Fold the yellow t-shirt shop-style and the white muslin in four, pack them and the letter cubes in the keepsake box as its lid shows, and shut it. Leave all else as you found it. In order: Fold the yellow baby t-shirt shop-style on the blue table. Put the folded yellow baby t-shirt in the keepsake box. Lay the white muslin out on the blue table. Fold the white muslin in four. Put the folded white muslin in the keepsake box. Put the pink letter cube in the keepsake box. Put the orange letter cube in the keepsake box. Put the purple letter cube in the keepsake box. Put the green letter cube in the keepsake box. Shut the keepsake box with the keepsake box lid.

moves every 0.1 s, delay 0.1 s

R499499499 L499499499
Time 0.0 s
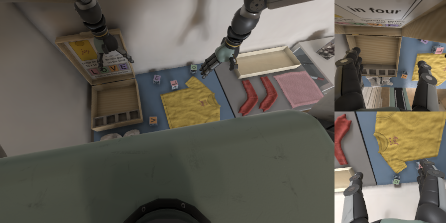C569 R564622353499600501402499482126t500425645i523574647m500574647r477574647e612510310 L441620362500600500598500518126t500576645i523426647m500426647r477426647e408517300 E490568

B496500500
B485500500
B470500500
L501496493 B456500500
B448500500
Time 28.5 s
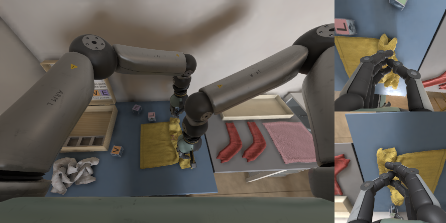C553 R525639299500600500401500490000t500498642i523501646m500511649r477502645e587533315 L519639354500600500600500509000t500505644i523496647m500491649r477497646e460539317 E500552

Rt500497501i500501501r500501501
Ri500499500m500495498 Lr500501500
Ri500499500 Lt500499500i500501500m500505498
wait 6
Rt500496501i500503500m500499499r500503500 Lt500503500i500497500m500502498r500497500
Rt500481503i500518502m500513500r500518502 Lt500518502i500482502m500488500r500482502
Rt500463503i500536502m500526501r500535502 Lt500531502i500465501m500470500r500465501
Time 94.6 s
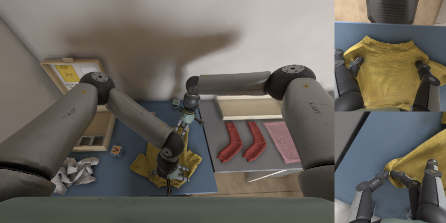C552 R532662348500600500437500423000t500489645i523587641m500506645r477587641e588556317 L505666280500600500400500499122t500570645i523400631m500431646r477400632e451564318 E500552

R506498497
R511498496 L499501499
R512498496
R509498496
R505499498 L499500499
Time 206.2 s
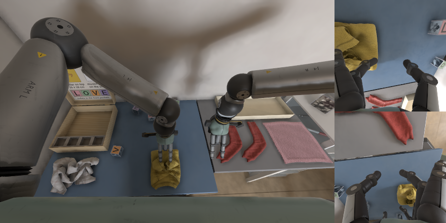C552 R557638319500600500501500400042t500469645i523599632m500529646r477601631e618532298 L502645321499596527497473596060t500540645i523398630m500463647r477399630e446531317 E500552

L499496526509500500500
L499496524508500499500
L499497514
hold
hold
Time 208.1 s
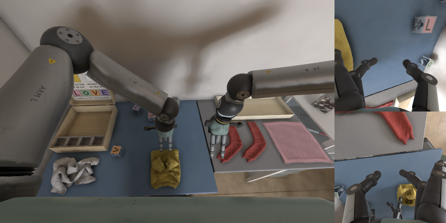C553 R557638319500600500501500400042t500469645i523599632m500529646r477601631e618532298 L502651333500593538497462593060t500539645i523397629m500462647r477397629e447537318 E500552

L499503493
L499501488
L499500484e509499499
L500500481e511498499
L500500481e507502500
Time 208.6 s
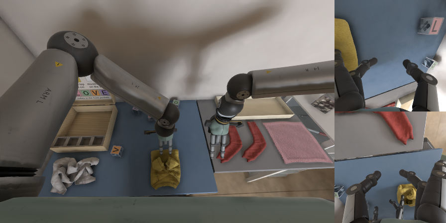C552 R557638319500600500501500400042t500469645i523599632m500529646r477601631e619531298 L502653327499593538497462593060t500539645i523397629m500462647r477397629e451537318 E500552

L499499482
L499498483
L499498484
L499497484
L499497484
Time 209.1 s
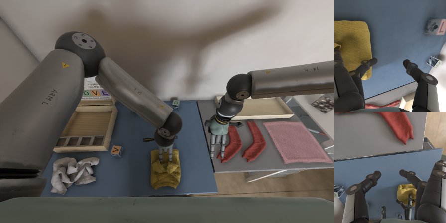C552 R557638319500600500501500400042t500469645i523599632m500529646r477601631e618532298 L502653318500593538496462593060t500539645i523397629m500462647r477398629e454538318 E500552

L499497484
L499498485
L499499484
L500500483
L500499482
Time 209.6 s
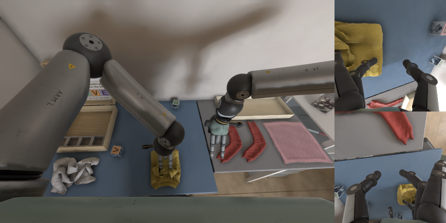C552 R557638319500600500501500400042t500469645i523599632m500529646r477601631e618532298 L502652310500593538497462593060t500539645i523397629m500462647r477398629e459539318 E500552

L499499482
L499499483
L499499485
L499499487
L499498489e512498496
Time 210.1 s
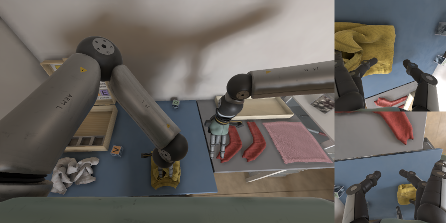C552 R557638319500600500501500400042t500469645i523599632m500529646r477601631e618532298 L502652301500593538496463593060t500539645i523397629m500462647r477398629e465540317 E500552

L500493491e509494496
L500488492e504490497
L499484493500500500500e505481495
L499483495e507474493
L499489497e503483495
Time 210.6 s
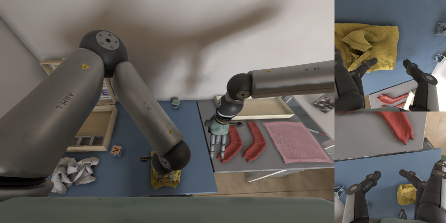C552 R557638319500600500501500400042t500469645i523599632m500529646r477601631e618532298 L502646298499593538497462593060t500539645i523397629m500462647r477397629e470531314 E500552

hold
hold
hold
Lt500501500
Lt500506501i500504503m500494501r500504503
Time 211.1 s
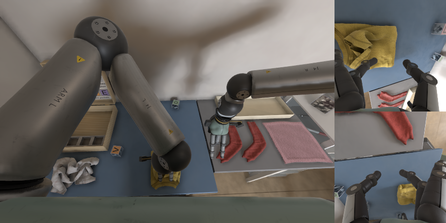C552 R557638319500600500501500400042t500469645i523599632m500529646r477601631e618532298 L502645297499593538497462593060t500540645i523398629m500462647r477398629e470530313 E500552

Lt500517503i500513510m500487502r500513510
Lt500527502i500518513m500473502r500518513
Lt500529499i500519512m500473500r500522513
Lt500522497i500518509r500517509
Lt500512498i500513506m500489498r500512506
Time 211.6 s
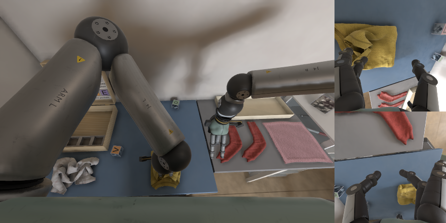C552 R557638319500600500501500400042t500469645i523599632m500529646r477601631e618532298 L502645297499593538497462593121t500571646i523421644m500432648r477422645e470530314 E500552

Lt500506499i500507503m500493498r500506502
Lt500504499r500503501
Lt500500499i500503500m500500499r500503500
L498500503497500500500i500501501m500499500r500501500
L499500506493500500500t500496501i500503501m500502501r500502501
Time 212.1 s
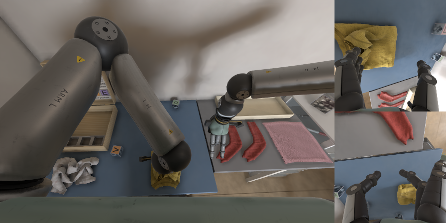C552 R557638319499600500501500400042t500469645i523599632m500529646r477601631e618532298 L502645298499593536497464593126t500573645i523427646m500427647r477428647e468530314 E500552

L499500508491500500500t500500499i500502500m500501500r500501500
L498501508491500500500t500497500i500506500m500506500r500505500
L499502507491500500500t500497499i500504499m500508499
L500502506491500499500t500495500i500505500m500504500r500505500
L500502506492500499500t500493500i500504500m500504500r500504500
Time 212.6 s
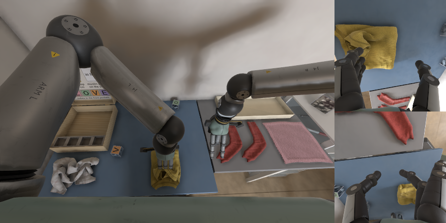C552 R557638319500600500501500400042t500469645i523599632m500529646r477601631e618532298 L502646302499598520497480598117t500569645i523433647m500435647r477433647e452531317 E500552

L499503506492500500500t500491500i500506500m500504500r500505500
L499504506491500500500t500491500m500507500r500507500
L498504505491500500500t500492500i500505500m500505500r500509500
L499505504492500500500t500494500i500504500m500504500r500509500
L499505504492500499500t500494500i500506500m500505500r500504500
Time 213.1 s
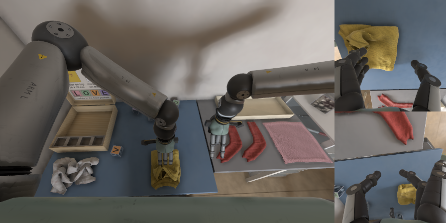C552 R557638319500600500501500400042t500469645i523599632m500529646r477601631e619532298 L502648305499600503497496600099t500558646i523441647m500441647r477444647e444534318 E500552

L499505504492500499500t500494500i500508500m500508500r500504500
L499505503491500500500t500494500i500510500m500510500r500505500
L499505502491500500500t500494500i500510500m500509500r500508500
L499505502492500499500t500494500i500505500m500504500r500505500
L499506501492500499500t500494500i500505500m500504500r500504500
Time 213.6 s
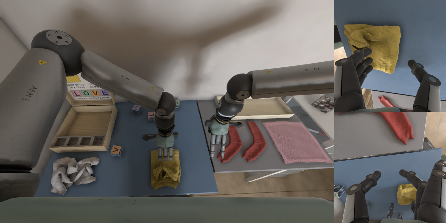C552 R557638319500600500501500400042t500469645i523599632m500529646r477601631e618532298 L502651307500599487497513599080t500550646i523453647m500452647r477452647e440538319 E500552

L499506501492500500500t500494500i500505500m500504500r500504500
L499507500t500493500m500504500r500504500
L499508499498500500500t500493499i500505500m500505500r500505500
L499508498t500494499i500505500m500505500r500504500e505504500
Re498497501 L499509499t500499500i500505500m500505500r500505500
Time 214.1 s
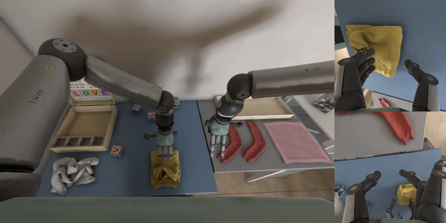C552 R557638319500600500501500400042t500469645i523599632m500529646r477601631e619532298 L502656307500598479497521598066t500542645i523459647m500458647r477457647e441542319 E500552

L499510499t500497500i500505500m500505500r500505500
L499511498t500495500i500505500m500505500r500505500
L499511497i500505500m500505500r500505500
L499511497t500495500m500505500r500505500
L499506498t500499500i500501500m500501500r500501500
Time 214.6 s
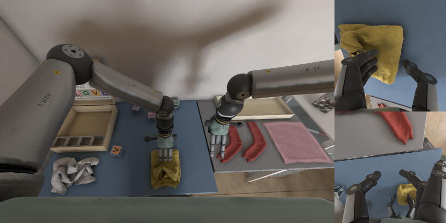C552 R557638319500600500501500400042t500469645i523599632m500529646r477601631e618531298 L502662307500598479497521598055t500537645i523466647m500465647r477464647e442546319 E500552

Lt500495499i500503499m500503499r500503499
Lt500499500i500501500m500502500r500502500
Lt500497500i500502500m500502500r500502500
Lt500500501i500500501
L499500499t500500501r500501500
L499501499501500500500t500501500
L499502498502500500500
L499502498502500500500
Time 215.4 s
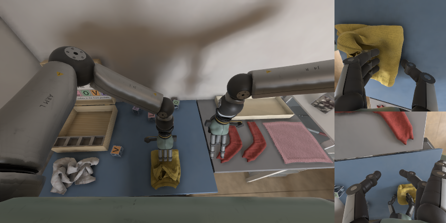C552 R557638319500600500501500400042t500469645i523599632m500529646r477601631e618531298 L502663307500598480497520598050t500535645i523467647m500467647r477467647e443547319 E500552

L500503498502500500500
L500503498502500500500i500500499
L499502499
L499501499
Lm500499500
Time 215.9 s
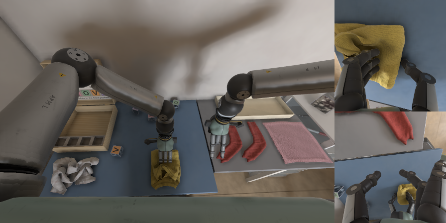C552 R557638319500600500501500400042t500469645i523599632m500529646r477601631e618531298 L502665306500598482497518598050t500535645i523467646m500467647r477467647e443547320 E500552

hold
Lt500499500
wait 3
L499500499502500500500
L499501498504500500500
L499501498504501500500
L499501498504500500500
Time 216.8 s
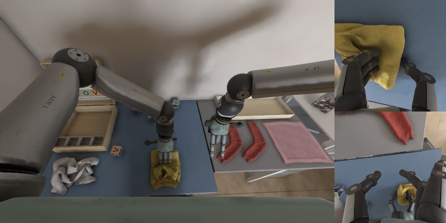C552 R557638319500600500501500400042t500469645i523599632m500529646r477601631e618531298 L502665306500599486498514599050t500535645i523467646m500467647r477467647e444547320 E500552

L499502498505500500500
L499502498505500500500
hold
L499501499502500500500
hold
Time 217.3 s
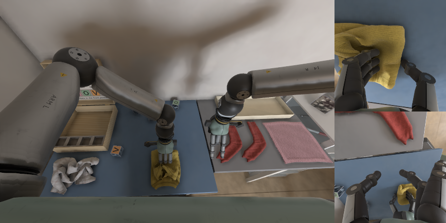C552 R557638319500600500501500400042t500469645i523599632m500529646r477601631e618531298 L502665306500600492498508600050t500535645i523467646m500467646r477467646e444547320 E500552

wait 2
Lt500498500i500501500m500501500r500501500
L498501498t500497499
L498500498t500494499i500503500m500503500r500503500
L499500498500500501500t500497500
L499501498499500501500t500498500i500501500m500501500r500501500
L498501498t500494499i500503500m500503500r500504500
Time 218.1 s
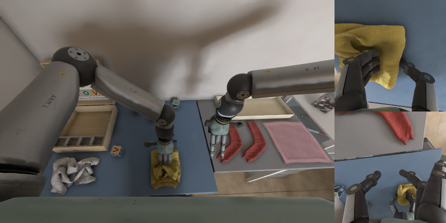C552 R557638319500600500501500400042t500469645i523599632m500529646r477601631e618531298 L502665305500600491498509600044t500531645i523469646m500469646r477469646e444547320 E500552

L498500498500499500500t500489497i500506499m500506499r500506499
L498500498499499500500t500489497i500506499r500506499
L499501498t500490498i500506499m500506499r500506499
L499500498499500500500t500493499i500505500m500505500r500506500
L499500498498500500500i500505500m500505500r500506500
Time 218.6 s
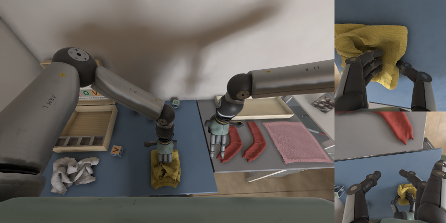C552 R557638319500600500501500400042t500469645i523599632m500529646r477601631e618531298 L502665304500599489497511599027t500519642i523476645m500475645r477475645e444547320 E500552

L499500498498500500500t500496500i500505500m500505500r500505500
L499500498498500500500t500496500i500504500m500505500r500505500
L499500499498500500500t500496500i500504500m500505500r500505500
L499501499498500500500t500495499i500504499m500505499r500505499
L499501498498500500500i500504499m500505499r500505499
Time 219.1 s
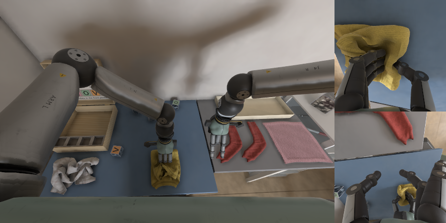C552 R557638319500600500501500400042t500469645i523599632m500529646r477601631e618531298 L502665304500599485497515599014t500513642i523482645m500482645r477481645e443548320 E500552

L499500498497500500500t500496499i500504499r500505499
L499500499497500500500m500504500
L499501499498500500500t500497500r500504500
Lt500497500i500502500m500503500
Li500502500m500503500r500503500
